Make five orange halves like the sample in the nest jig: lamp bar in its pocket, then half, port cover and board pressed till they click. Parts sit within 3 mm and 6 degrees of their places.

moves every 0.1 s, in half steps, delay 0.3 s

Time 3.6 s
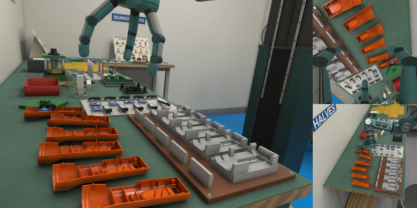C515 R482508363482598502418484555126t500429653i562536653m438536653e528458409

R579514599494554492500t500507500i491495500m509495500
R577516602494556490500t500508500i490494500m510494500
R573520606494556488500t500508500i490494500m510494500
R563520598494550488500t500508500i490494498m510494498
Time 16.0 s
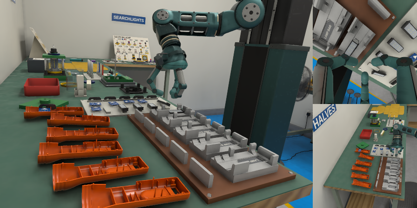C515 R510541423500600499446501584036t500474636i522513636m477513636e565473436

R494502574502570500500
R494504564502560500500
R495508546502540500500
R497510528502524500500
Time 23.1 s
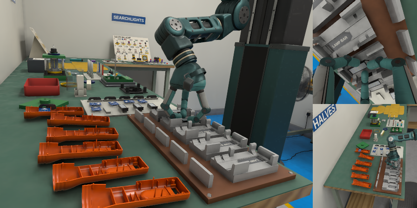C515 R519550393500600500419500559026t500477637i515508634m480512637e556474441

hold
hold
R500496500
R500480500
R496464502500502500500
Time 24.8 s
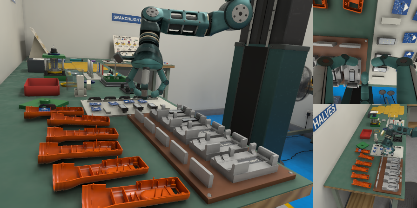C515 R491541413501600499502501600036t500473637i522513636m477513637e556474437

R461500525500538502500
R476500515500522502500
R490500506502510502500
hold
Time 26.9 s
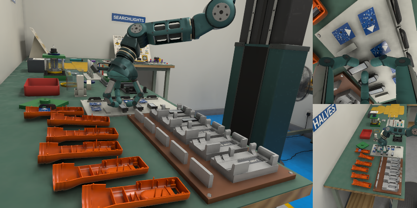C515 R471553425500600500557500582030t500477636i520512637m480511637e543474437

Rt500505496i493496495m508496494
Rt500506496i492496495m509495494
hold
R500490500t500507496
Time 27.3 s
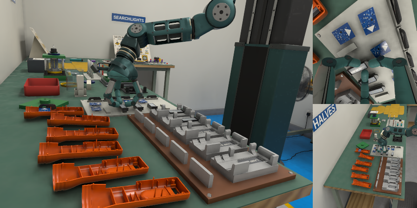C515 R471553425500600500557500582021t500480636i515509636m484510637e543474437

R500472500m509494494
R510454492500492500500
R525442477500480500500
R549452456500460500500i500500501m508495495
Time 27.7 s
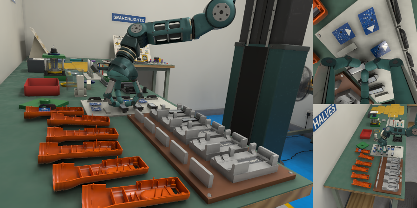C515 R471553425500600500557500582016t500480636i508505632m484509636e544474437

R576478436500440500500t500506496i501501501m507496495
R592496423500428500500t500505497i502501502m507496496
R595500419500424498500i502501502m506496497
R595500417500422498500t500504498i502501502m505497497
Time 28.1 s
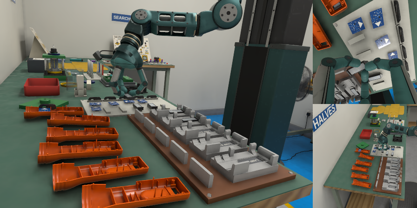C515 R476542420500600500543500590015t500480637i508505631m484509636e550474437

R593500417498422498500i502501501
R593502419498424498500m504497497
R593502417498424498500t500503498i502501500
R591500419498426498500
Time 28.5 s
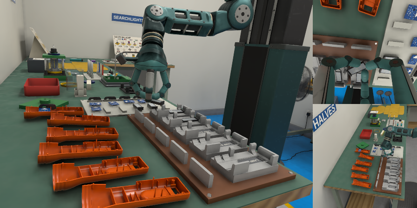C515 R496541403499600501490499599017t500480637i510506634m484509637e557474439

R586500423498430498500t500504498m505497497
R570502438498444498500t500505497i498499499m506496496
R547504458498464498500t500507496i496498498m508495495
R523504477498480498500m508494494
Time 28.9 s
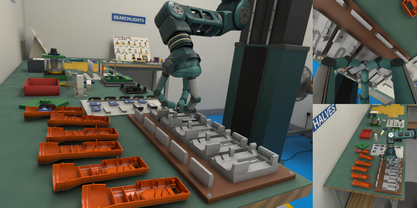C515 R516541386499600501439499579018t500480637i512507634m484509637e556474442

hold
R502500498t500506496m507495495
R500500500t500505497i501501501m506496496
Ri503501502m505496497
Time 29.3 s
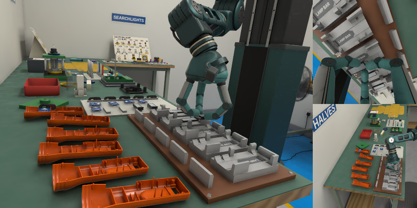C515 R527542377499600500418499557016t500480637i509505633m484509637e551474439

R498510500t500503498i503502502m504497497
R496530498498502506500i503502502m504497498
R496538498496502508500m503497498
R498534500496500506500t500504498i501500500m504497497
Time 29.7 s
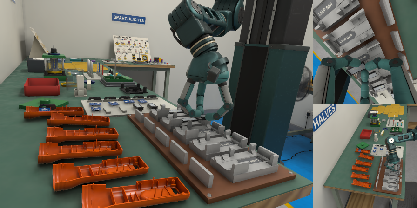C515 R527542377500600500417500556016t500480637i509505633m484509637e551474439

R500522502t500504497i499499499m505496496
R502514502500500500500t500505497i498499498m506496496
R502508500502500496500m506495496
R500504498504500492500t500506496i498499498m507495495
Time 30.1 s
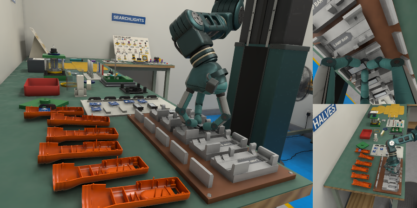C515 R526548376496600498418498557019t500480637i512507635m484509637e552474440

R498502500504500492500i498499499m507495495
Rm507495495
R500500500m507495495
hold
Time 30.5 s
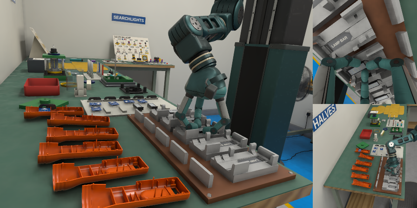C515 R527551376497600499418499557017t500480637i510506633m484509637e550474438

hold
Rt500503499m503497498
Rt500499500m501500500
Ri501501500m499501500
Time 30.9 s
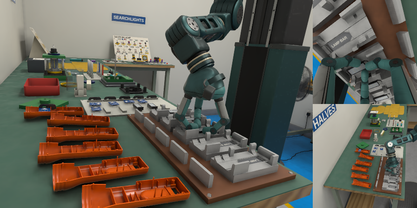C515 R527551376500600500418500557016t500480637i509505632m484509637e550474437

Rt500498500i502501500m498501500
Rt500497500i504502501m497502500
Rt500493500i511506503m494504500
Rt500495500i511506504
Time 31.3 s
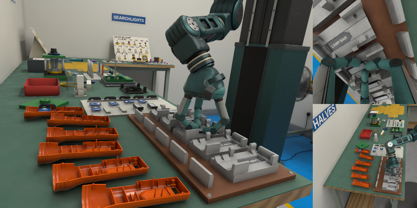C515 R527551376500600500418500557016t500480637i509505632m484509637e550474437

Ri509505503
hold
hold
Rt500501500i502501501
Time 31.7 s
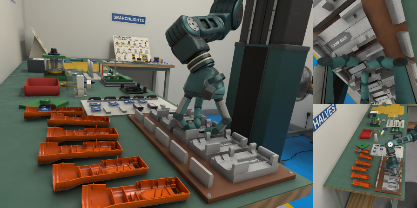C515 R527551376500600500418500557031t500474637i518510635m479512637e550474437

hold
R500490500
R500472500
R490458512500510500500
R475456535500528500500
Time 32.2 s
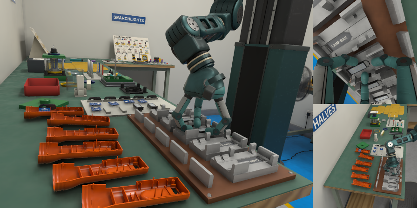C515 R527551376500600500418500557036t500474637i523513637m477513637e550474437

R458468559500548500500
R444484578502564500500
R437496586502572500500
R433500588502574502500
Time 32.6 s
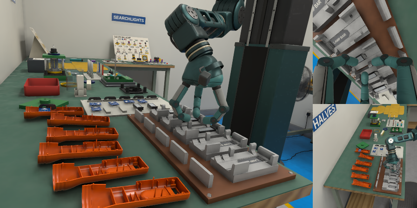C515 R525544378500600500421500561036t500474637i523513637m477513637e553474441

R431500588502576502500
R431502590502576502500
R431502590502576502500
R431500590502574502500
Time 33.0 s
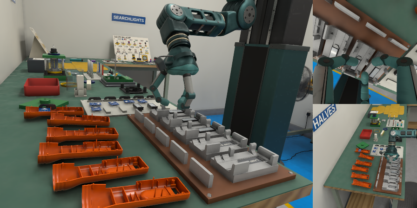C515 R511541397501600499464501593036t500474637i523513637m477513637e563473443

R435500586502572502500
R440502578502564500500
R452502562502552500500
R467500541502534502500
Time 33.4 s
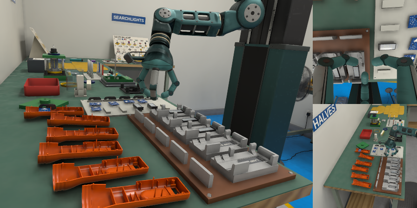C515 R497541416500600499519501598036t500474637i523513637m477513637e565473437

R485500521502518502500
R494500508
hold
hold
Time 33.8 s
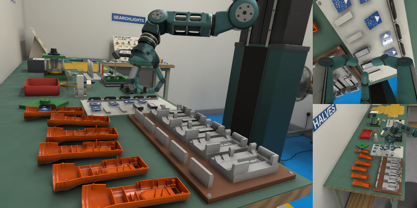C515 R488541429501600499553500585036t500474637i523513637m477513637e561473435

hold
R490526500t500501499i498499499m502499499
R480550501t500504498i495497497m505497497
R480550501t500501499i499499499m502499499
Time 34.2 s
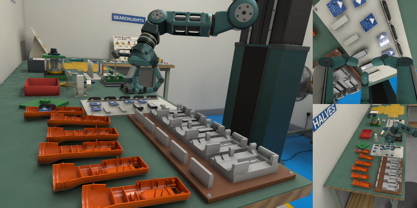C515 R486541431500600500557500582036t500474637i523513637m477513637e561473435

R486540500t500503499i496498498m504498498
R494528500t500500501i501500501m499500501
R500516500t500501500i498499500m502499500
R502506500t500499501i501501502m499501502
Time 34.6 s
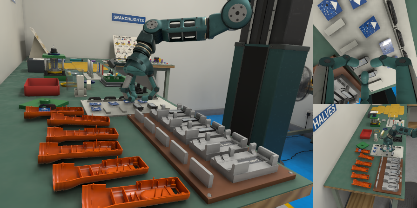C515 R483550431500600500557500582030t500476636i520512635m480512635e556474435

hold
hold
hold
Rt500505500i496497500m505497500
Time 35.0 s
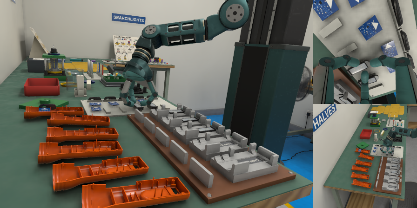C515 R483553431500600500557500583028t500477636i519511635m481511636e554474436

hold
Rt500505500i495497500
Rt500500499i498499499m502499499
Rt500503498i496498497m505497496
Rt500505496i494496495m508495494
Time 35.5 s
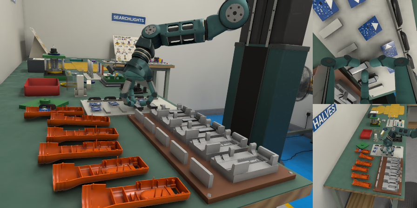C515 R483553431500600500557500582023t500480636i517510637m483510637e554474436

R500490500t500506496i493496495m509495494
R500470500t500508496i494497497
R508454490500494500500
R521444473500482500500i499499500
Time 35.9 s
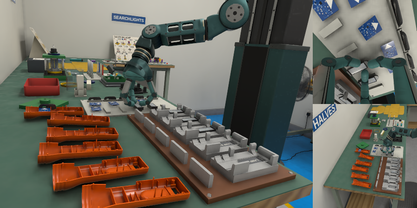C515 R483553431500600500557500582020t500480636i514508635m484509637e554474436

R540454447500466500500
R559476420500450500500t500506496i502501501m508495495
R573494404500438498500t500505496i503502502m506496496
R575500398500436498500t500504497i504502502m505497497
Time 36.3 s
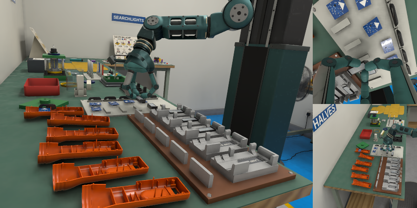C515 R484546429500600500554500584015t500480637i508505631m484509637e558474435

R573502398498436500500i503502503m504497498
R575502400498436498500i502501501m505497497
R577500399498436498500t500505497i499500500m506496496
R575500398498434498500i498499499m507496496
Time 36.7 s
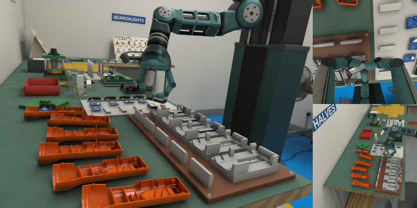C515 R497541412500600501518499598017t500480637i510506633m484509637e565473440

R575502396498434498500t500506496i498499498m508495495
R575500396498436498500
R573500400498438498500t500506497m507496496
R569500406498442498500
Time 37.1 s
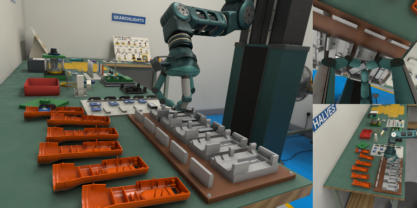C515 R515541388499600501465499594018t500480637i511506634m484509637e560473445

R556502422498452496500
R536504449498468496500
R519504471498484498500t500505497i501500501
Rm507496496
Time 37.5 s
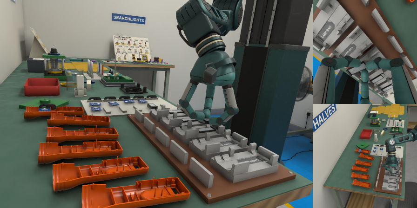C515 R528541369499600501431498572017t500480637i510506632m484510637e549474436

Rt500504497m506496496
Ri501501501
hold
R498510500500498502500
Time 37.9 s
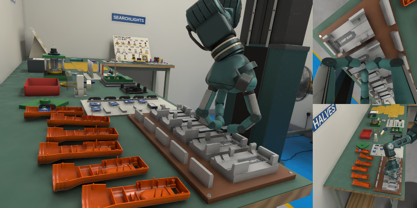C515 R535542359500600500417500556017t500481637i510506633m483510637e546474430

R498528500498498506500
R498538498496498508500
R498534500
R498522500498500502500
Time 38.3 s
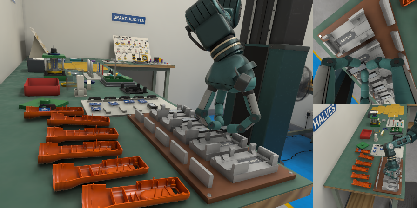C515 R535543360499600500417500556018t500480637i511506633m483510637e546474429

R500512500
R502508502502500496500
R502506502504500492500
R500502500502500492500
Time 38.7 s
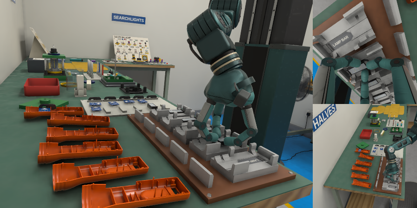C515 R535549359496600498417497556018t500480637i511506634m483510637e546474429

hold
R500500500
hold
Rt500505497i499500499m507496495
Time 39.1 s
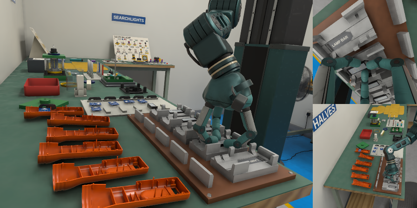C515 R535551359500600499417500556018t500480637i511506634m483510637e546473428

Rt500502499m504498498
R500500500502500500500t500499500i500500501m501500500
Ri501501501m499501500
Rt500498500i502501501m498501500
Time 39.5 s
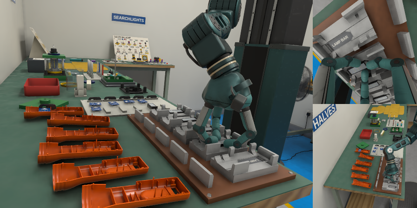C515 R535551359500600499417500556018t500480637i511506633m483510637e545473427

Rt500497500i504502500m497502500
Rt500493500i509505501m494504500
Rt500495500i509505502
Ri507504502m497502499
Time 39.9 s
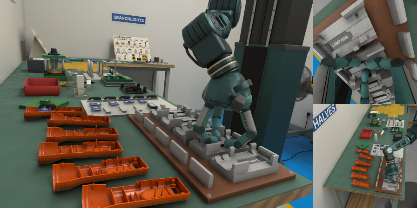C515 R535551360500600500417500556019t500480637i511507634m483510637e545473427

Ri504502501
Ri502501501
hold
hold
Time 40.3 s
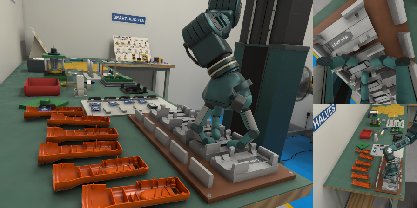C515 R535551360500600500417500556034t500473637i520512635m477513637e545473427

R500490500
R500470500
R493458516500508500500
R481456541500526500500
R466468571500544500500
